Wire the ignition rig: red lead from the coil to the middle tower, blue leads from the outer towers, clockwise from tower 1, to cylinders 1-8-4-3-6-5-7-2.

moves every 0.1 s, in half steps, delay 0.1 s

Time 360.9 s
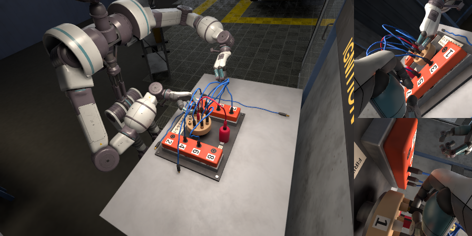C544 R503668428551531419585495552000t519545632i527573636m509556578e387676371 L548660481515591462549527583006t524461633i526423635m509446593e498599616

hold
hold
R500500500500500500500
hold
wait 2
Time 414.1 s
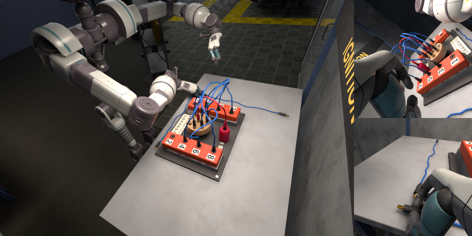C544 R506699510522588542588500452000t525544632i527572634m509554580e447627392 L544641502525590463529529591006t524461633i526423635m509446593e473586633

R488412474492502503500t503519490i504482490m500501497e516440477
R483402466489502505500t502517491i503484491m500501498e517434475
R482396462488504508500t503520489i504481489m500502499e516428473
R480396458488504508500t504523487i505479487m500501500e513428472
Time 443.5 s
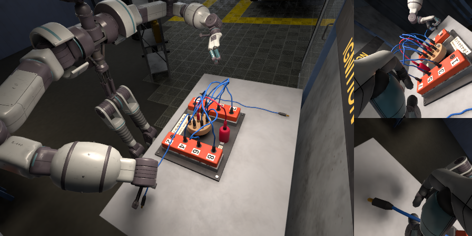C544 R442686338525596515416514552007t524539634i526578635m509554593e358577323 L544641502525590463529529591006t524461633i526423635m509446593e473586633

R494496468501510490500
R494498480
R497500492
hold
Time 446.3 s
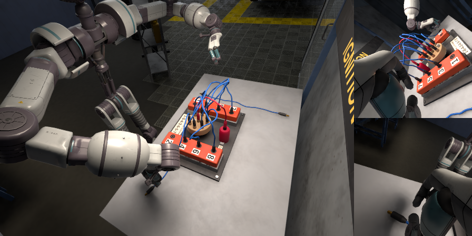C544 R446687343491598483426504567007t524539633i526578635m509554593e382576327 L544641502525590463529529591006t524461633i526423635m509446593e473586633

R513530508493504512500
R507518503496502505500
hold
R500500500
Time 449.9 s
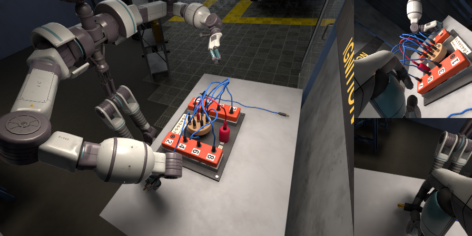C544 R442694344484597483434502575000t524545631i527574634m509556577e383579327 L544641502525590463529529591006t524461633i526423635m509446593e473586633

R484466589509530477500t503514493i501484491m500500501e415488483
R490468583510530475500t504518491i503481489e416492488
R494470575510530475500t504521489i504479488e418494491
R496476567507528474500t505523487i505477485m500500501e425496494
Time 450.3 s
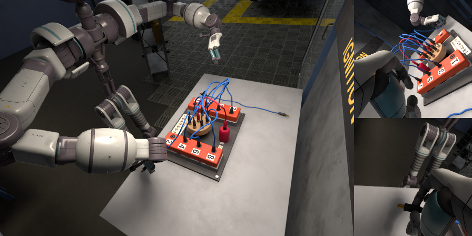C544 R440687362497599489451508587000t524545631i527573634m509556577e368576324 L544641502525589463529529591006t524461633i526423635m509446593e473586633

R501480557505528475500t505526485i506475483
R507478548505530475500
R512480537505530475500t505527485i506474483
R513484535503528475500
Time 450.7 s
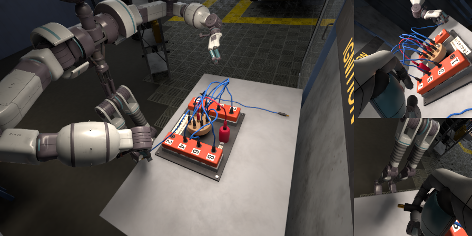C544 R441682374512599491472512595000t524545631i527573634m509556578e353575323 L544641502525590463529529591006t524461633i526423635m509446593e473586633

R515484531501528473500
R515484531500528474500
R515486531498528475500
R516486532495526474500
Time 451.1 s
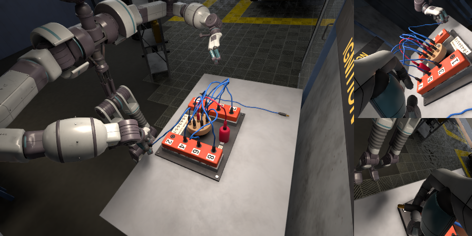C544 R445678381528595487494515599000t523545631i527573634m509556578e342576324 L544641502525590463529529591006t524461633i526423635m509446593e473586633

R518486531495526474500e473496503
R518486531495526474500
R518486531494526473500
R519486529494524473500
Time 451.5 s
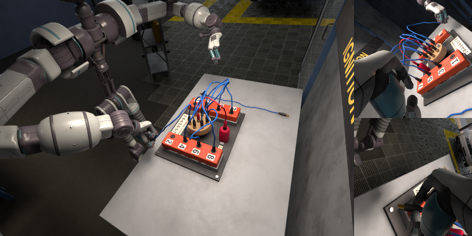C544 R450675387540589477516518597000t523545631i527573634m509556578e337576324 L544641502525590463529529591006t524461633i526423635m509446593e473586633

R522484526496520472500
R524486522498516471500
R526488519499514469500
R529488515502512466500
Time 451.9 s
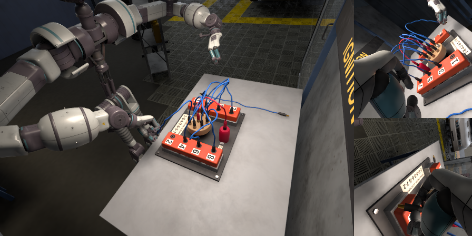C544 R454671392552579468534516593000t523545631i527573634m509556578e334580325 L544641502525590463529529591006t524461633i526423635m509446593e473586633

R532486513502510463500
R532488508504508462500
R530490506505506463500e482542509
R529492505504506466500e488538508
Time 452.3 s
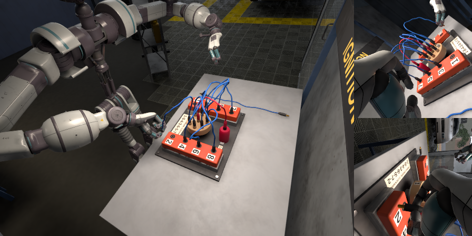C544 R461668394567565464543505590000t523545631i527573634m509556578e331589326 L544641502525590463529529591006t524461633i526423635m509446593e473586633

R531490504504506466500e492542510
R531490504503506465500e493550512
R527492504504506469500e493554514
R522494505503506475500
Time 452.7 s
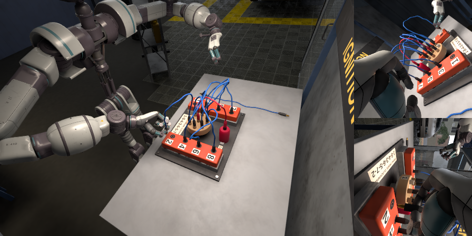C544 R468665395579549463547492588000t523545631i527573634m509556578e329597328 L544641502525590463529529591006t524461633i526423635m509446593e473586633

R513496501501504483500
hold
Rt506526485i505474484
Rt506522488i505477487m500500499
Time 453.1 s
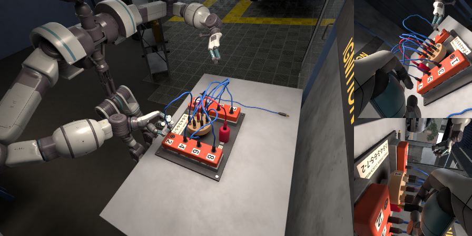C544 R471664396583540461548485587000t523545631i527573634m509556578e328604330 L544641502525590463529529591006t524461633i526423635m509446593e473586633

Rt505519491i504481490m500501497
R507506500502500499500t504515494i502484492
R512514500504500499500t503512495i502487494m500501499
R512522500506500498500m500500501
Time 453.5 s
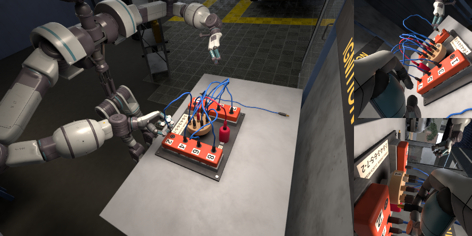C544 R472664396583540461548484587000t524545631i527573634m509557576e329605330 L544641502525590463529529591006t524461633i526423635m509446593e473586633

R509526499506500498500
R504526499m500499502
R502524499
R500518500
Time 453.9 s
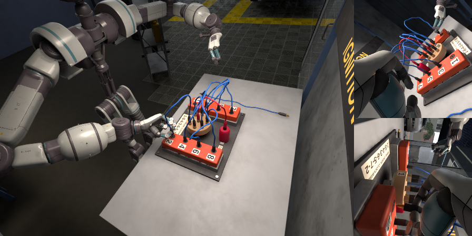C544 R474669395584541463547481586001t524544632i527573635m509557577e330609331 L544641502525590463529529591006t524461633i526423635m509446593e473586633

R500514500
Rt504514494i503486492m500500501
Rt505517492i504483490
Rt505520490i504480488
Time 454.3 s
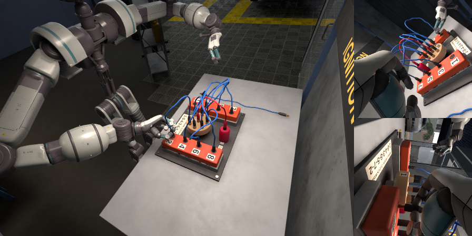C544 R474671396584540463547480586000t523544631i527574635m509556578e330610332 L544641502525590463529529591006t524461633i526423635m509446593e473586633

Rt505522489i502477486
Rt506523488i498475483
Rt507524487i502474482
R499504498500500500500t508525486i504473481
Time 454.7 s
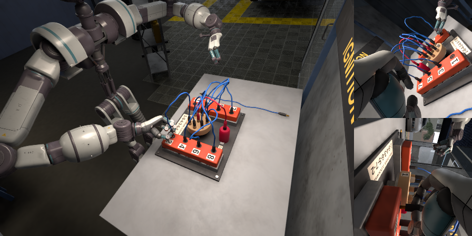C544 R474672396583541463547481586000t522547630i529574635m509556579e330611332 L544641502525590463529529591006t524461633i526423635m509446593e473586633

R499506498502500499500t508522489i504476484m500500499
R501510497t508518492i504479487m500501497
R501512497503500498500t507514495i503482490
R502514499t507515494i504481490m500500499
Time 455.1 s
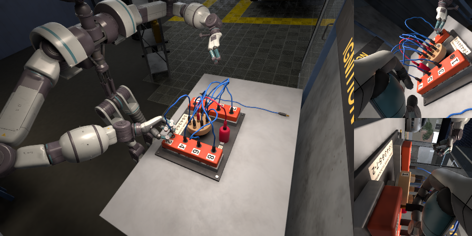C544 R473672395584541463547480586000t522546630i527574634m509556578e329611332 L544641502525590463529529591006t524461633i526423635m509446593e473586633

R500516500502500499500t507519492i504479487m500499501
R502516499502500499500t507521489i503476484m500499502
R502518499t509524488i506474483
R501520497t509525487i506472481
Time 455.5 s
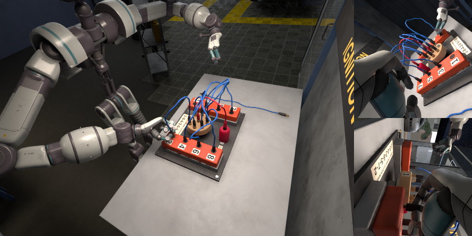C544 R473674395584540464547478585000t522546630i528574635m509556577e328613333 L544641502525590463529529591006t524461633i526423635m509446593e473586633

R501524497t507524487i505473482
R501526497e508510502
R501528497
hold
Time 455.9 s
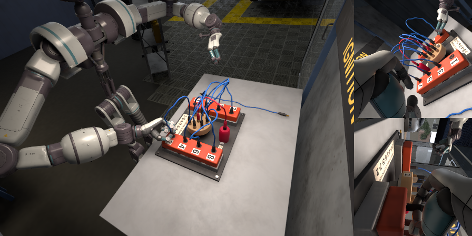C544 R474676395584541464547477585000t520548628i527574635m509556578e329614333 L544641503525590463529529591006t524461633i526423635m509446593e473586633

hold
hold
hold
R499506498
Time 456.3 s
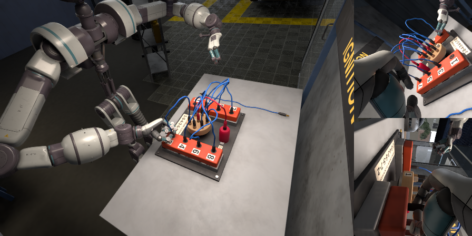C544 R474676395584541464547477585000t519549628i527574635m509556578e329614333 L544641503525590463529529591006t524461633i526423635m509446593e473586633

R499498498
R499496498
hold
hold
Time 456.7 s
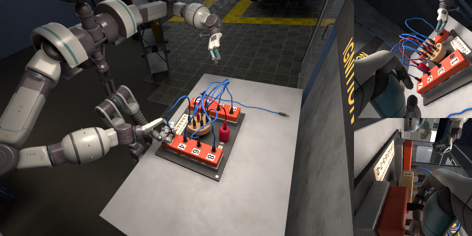C544 R474675395584541464547477585000t521549628i527574635m509556578e329613333 L544641502525590463529529591006t524461633i526423635m509446593e473586633

Rt507522490i506472481
R500500500500500500500
hold
hold
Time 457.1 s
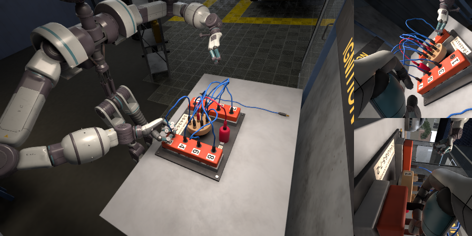C544 R474675395584540464548478585000t521549628i527574635m509556578e329613333 L544641502525590463529529591006t524461633i526423635m509446593e473586633

hold
R498500501m500500501 L510508493500496507500
Rt506518493i505476485m500499503 L522516486501490516500
R498502501t504505500i502489493m500499507 L534522478501484521500
R497502502t503493505i500501499m500499513 L541524476501482523500
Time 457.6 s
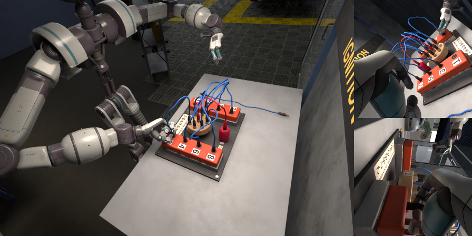C544 R474675395584540464547478585000t521549628i527574636m509556578e329613333 L546642501521591464525531592006t524461633i526423635m509446593e475590631

R489498505t503490505i500504499 L542526473499482527500
R479492509t503490505i500503499m499500510 L542528473497482528500
R469486508502500503500m499501508 L543526474496480527500
R464482507504500507500t500499500m500500503 L541526476495480525500
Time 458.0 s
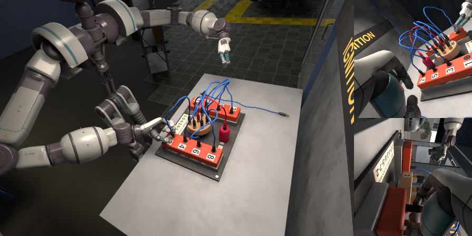C544 R472675396584541464547478585006t524540633i526578636m509554591e328612333 L554647496508593465507534594006t524461633i526423635m509446593e481602623

R465480501508502516500m501500500 L540528477495482525500
R468478495512504523500m500500498 L541528476492482524500
R473476491516506528500i500499500 L544528476491482523500e520532465
R472478490518506531500 L542530477491482523500
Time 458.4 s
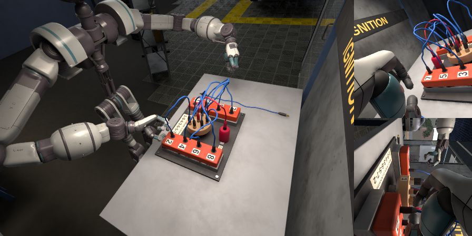C544 R464671396579551465551478583007t525539633i526578635m509554594e323604331 L562652490495592461488538592006t524461633i526423635m509446593e486611615

R471478488519506533500 L542528477488482522500
R471478485521506532500 L542526477486484523500
R472486482520506530500 L540530477485484521500
R474492481520508530500 L540530477486484519500
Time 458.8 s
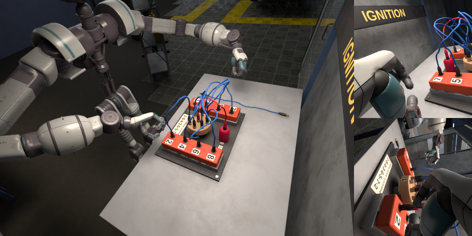C544 R458667394564571469560479578007t525539633i526578635m508555593e321592329 L571658485485587453470541586006t524461633i526423635m509446593e490618607

R475498480521508532500 L540530477486482519500
R476506478521510532500 L541530478483484518500
R476514475519512533500 L539532479483484518500e503538460
R476518475519512533500 L538530478482484516500e503536460
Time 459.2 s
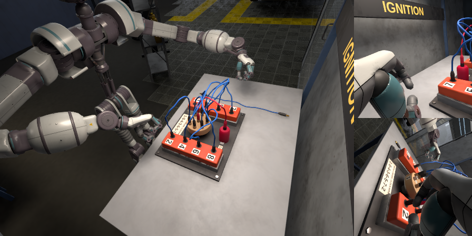C544 R452667390546586477568483571007t525539633i526577635m508555593e319584329 L579664480479578441454545577006t524461633i526423635m509446593e491627598

R477516472520512530500 L539526475484482515500e504532462
R476518475521514529500 L539530475488482515500
R479514475523514528500 L539528475493480514500
R480510477525514527500 L539524475498476516500
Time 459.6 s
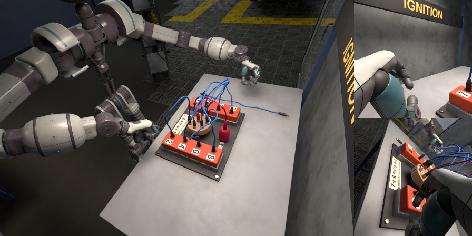C544 R446671385524596487578489562007t525539633i526577635m508555593e318581329 L587669475477568431440546565006t524461633i526423635m509446593e492634590

R483508478528514525500 L536526474503474515500
R482504480530514524500 L539522475505474516500
R484500482530514521500 L537520473510472520500
R484498482531516518500 L538520471514470522500
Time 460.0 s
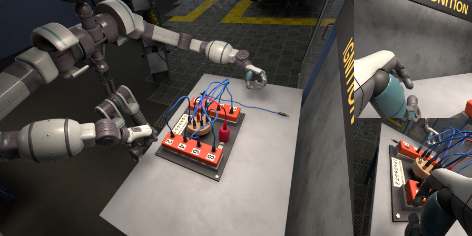C544 R441672381506600505585492552007t525539633i526577635m508555593e317580329 L595674469481566427425538554006t524461633i526423635m509446593e494635585

R485496484533516517500 L538518471514470522500e538442489
R485496484531514515500 L537520473514470522500
R486494485530514514500 L541518476515470523500
R487496487529512512500 L540522474514470525500
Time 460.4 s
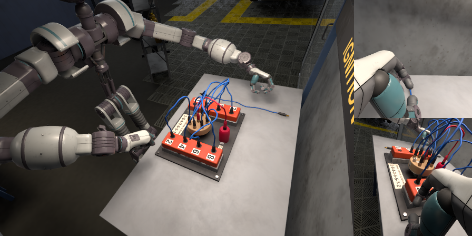C544 R437671378496596527591492541007t525539633i526577635m508555593e315580330 L603679463484569429410520540006t524461633i526423635m509446593e502625581

R488498489524510508500 L540520474512470526500
R492498491519508507500 L540522474512470526500
R495498496512506504500 L540518474509470525500
R499500498 L539520475507470526500
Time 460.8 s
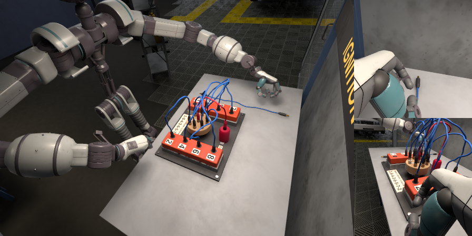C544 R435670377493590544594492533007t525539633i526577635m508555593e313580330 L612683458485572432402499521006t524461633i526423635m509446593e511614572

R500502500500500500500 L536520474506470524500
L531518475506470520500e524474441
L524514478507470515500
L519510481508468512500
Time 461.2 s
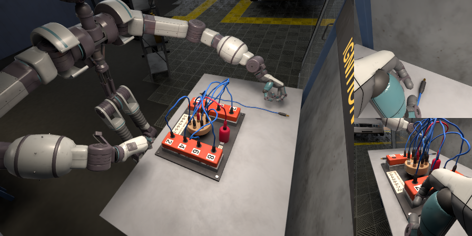C544 R435670377493589546595492531007t525539633i526577635m508555593e313580330 L619687452486572432402481500006t524461633i526423635m509446593e516609560

L512506482507468507500
L508504483508466505500
L502504484511466502500
L496500483513464498500e507484474
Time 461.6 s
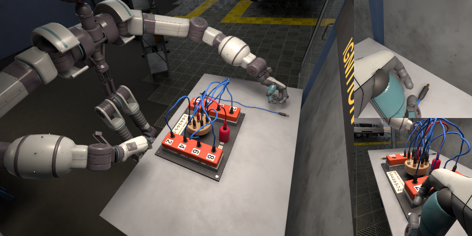C544 R435670377493589545595492531007t525539633i526577635m508555593e313580330 L623689449497574433406475477006t524461633i526423635m509446593e518605553

L493500485515464497500
L493498485515464497500
L492498484515464497500
L492500484516464499500
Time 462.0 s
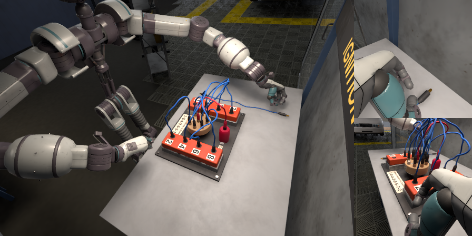C544 R435670377493589545595492531007t525539633i526577635m508555593e313580330 L623689447514580442415480452006t524461633i526423635m509446593e520603547

L492500484514464500500
L493500485516464502500e501498428
L493508485514466503500e498500423
L493514485514470503500
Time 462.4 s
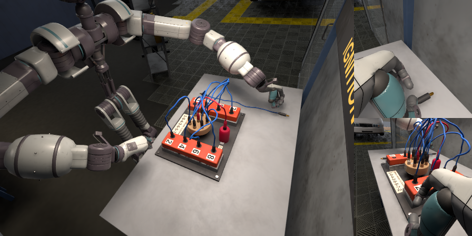C544 R435670377493589545595492531007t525539633i526577635m508555593e313580330 L622689445528585456430487430006t524461633i526423635m509446593e520603535

L492526491509478503500
L494528494507486503500
L497520499504492502500
hold
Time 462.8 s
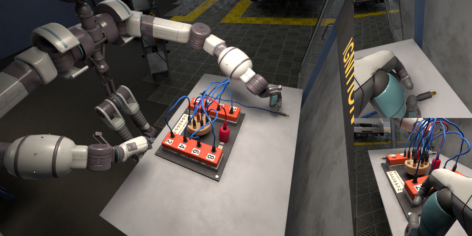C544 R435670377493589546595492531007t525539633i526577635m508555593e313580330 L622693443533588466443491419006t524461633i526423635m509446593e519605523

hold
hold
hold
hold
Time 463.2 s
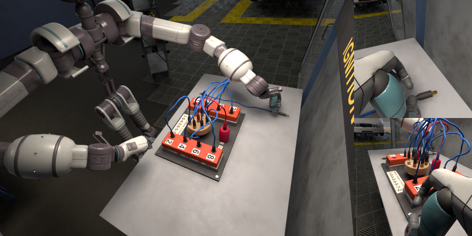C544 R435670377493589545595492531007t525539633i526577635m508555593e313580330 L621694443533589468444491418006t524461633i526423635m509446593e518606521

L510508493
L520518487
L524526482
L522528483502498499500
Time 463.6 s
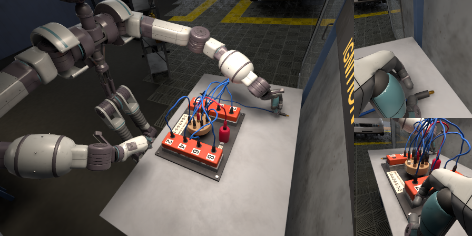C544 R435670377493589545595492531007t525539633i526577635m508555593e313580330 L624696441533589467444491418006t524461633i526423635m509446593e517607517

L516526487
L507524493
L502520499
L500516500
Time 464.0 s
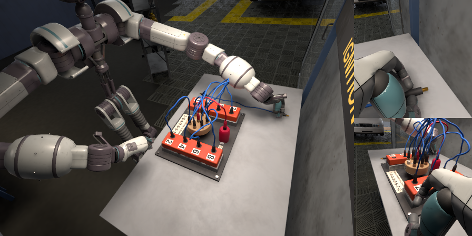C544 R435670377493589545595492531007t525539633i526577635m508555593e313580330 L627702439533589468444491417006t524461633i526423635m509446593e514612507

hold
hold
R502500499 L499510498i499498502
hold
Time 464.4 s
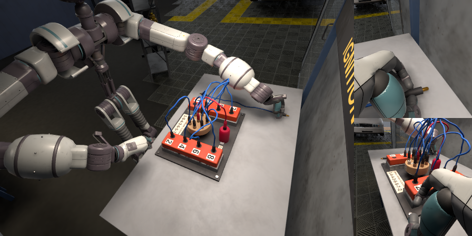C544 R434670377493589545595492531007t525539633i526577635m508555593e313580330 L627702439534589469444492417006t524461633i527424634m509446593e513612505

Li499497503
Lt500497501i500501502
Lt500495501i500503502
Lt500495500
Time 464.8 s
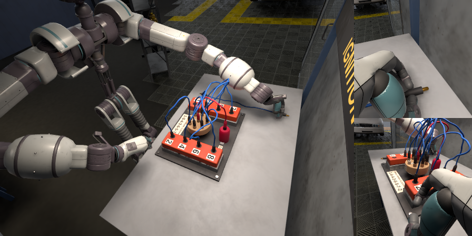C544 R434670377493589546595492531007t525539633i526577635m508555593e313580330 L627702439534589469444492417004t524460633i527425634m509446593e513612505

Lt500500499i500499501
Lt501489494i502510495m500500498
Lt503478487i504519488m500501496
Lt504471483i505525484
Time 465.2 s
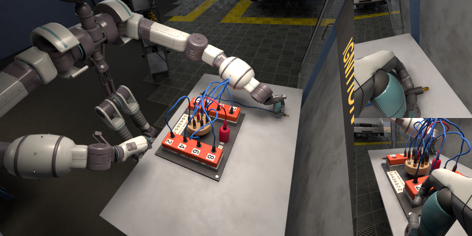C544 R434670377493589546595492531007t525539633i526577635m508555593e313580330 L627702439534589469444492417000t525457632i528427633m509446592e513613505

Lt504473484m500500496
L498508497t504473484i505525485m500500496
Lm500500496
Lm500500496
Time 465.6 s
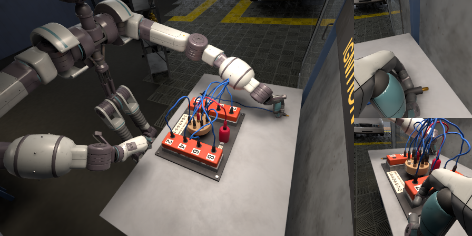C544 R434670377493589545595492531007t525539633i526577635m508555593e313580330 L627702439534589469444492417000t524456632i527427633m509446586e513613505

Lm500500496
hold
L501500497m500500497
L499484496
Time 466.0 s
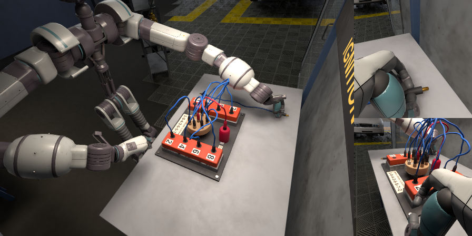C544 R434670377493589545595492531007t525539633i526577635m508555593e313580330 L627702439534589469444492417000t524455632i528427634m509446582e513613506

L494460499501504502500m500499498e520468535
L485430507502508503500t504476486i504522486m500499498e529450560
L473414513504512507500t503480489i503519489m500499497e531440577
L460404516507516510500t503481490i503518490m500499498
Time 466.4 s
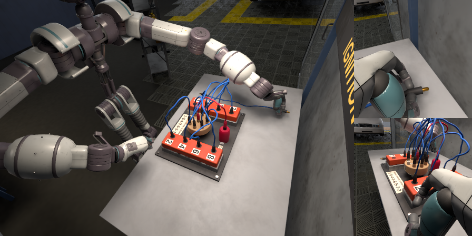C544 R435670376493589545595492531007t525539633i526577635m508555593e313580330 L625692439532590469442492419000t524456632i528427634m509445579e517607513

L453402516509518511500t504478488i504521488m500499499
L453398516509520511500t505475485i504523485e521436580
L452398514511520510500t505473483i505525483e515434571
L447402518511520510500e512438566
